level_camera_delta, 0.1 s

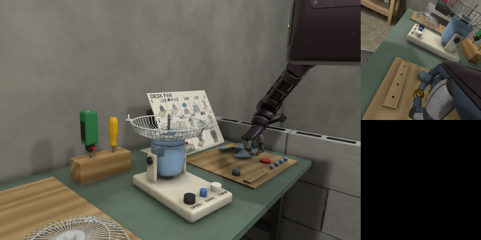R 290 296 865, 13 97 -20, -86 1 -51, 7, tips 14 23 91, 16 48 92, 5 37 54, -8 35 49, -18 35 44. Base. Camera 363, 1 20 98, 100 -4 0

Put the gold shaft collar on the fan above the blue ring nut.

R453457494499504500493t500502498i501494497m500500500r500500500l501499501 B500500500
